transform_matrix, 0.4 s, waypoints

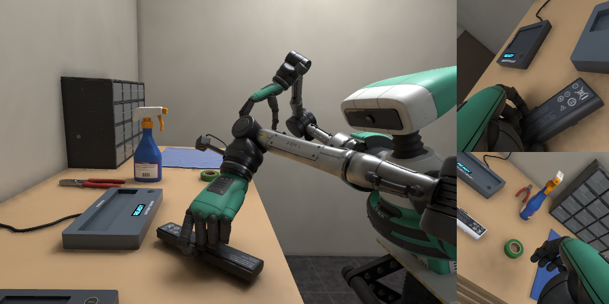R 469 -211 179, 0 0 -100, 100 0 0, 74, tips 15 2 125, 21 91 125, 4 92 125, -12 92 122, -27 94 108. L 620 218 10, 3 4 -100, -59 -81 -5, 23, tips 16 -20 107, 17 -72 107, 6 -44 64, -10 -41 57, -21 -40 52. Camera 611 629 278, -5 -97 -22, -100 5 5
right matrix: -0.002 1.000 0.003 0.469 1.000 0.002 -0.005 -0.211 -0.005 0.003 -1.000 0.179; gripper: 0.074; thumb: 0.015 0.002 0.125; index: 0.021 0.091 0.125; middle: 0.004 0.092 0.125; ring: -0.012 0.092 0.122; little: -0.027 0.094 0.108
left matrix: 0.808 -0.588 0.029 0.620 -0.589 -0.807 0.044 0.218 -0.003 -0.053 -0.999 0.010; gripper: 0.023; thumb: 0.016 -0.020 0.107; index: 0.017 -0.072 0.107; middle: 0.006 -0.044 0.064; ring: -0.010 -0.041 0.057; little: -0.021 -0.040 0.052

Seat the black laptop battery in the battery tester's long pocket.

right matrix: -0.003 1.000 0.004 0.468 1.000 0.003 -0.005 -0.212 -0.005 0.004 -1.000 0.179; ring: -0.013 0.092 0.122
left matrix: 0.689 -0.723 0.050 0.655 -0.725 -0.687 0.044 0.196 0.003 -0.067 -0.998 0.059; gripper: 0.009; thumb: 0.017 -0.031 0.104; index: 0.018 -0.062 0.104; middle: 0.006 -0.045 0.063; ring: -0.011 -0.042 0.056
